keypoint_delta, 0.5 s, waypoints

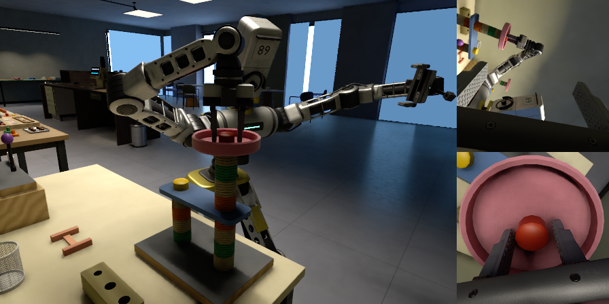R 0 149 641, 0 100 0, 100 0 5, 48. L 586 34 930, -81 -2 -59, 10 -99 -10, 110. Base. Camera 533, 1 28 96, 100 -2 0

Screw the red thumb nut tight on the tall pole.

R500500500527500448472500552 L500500500 B500500500
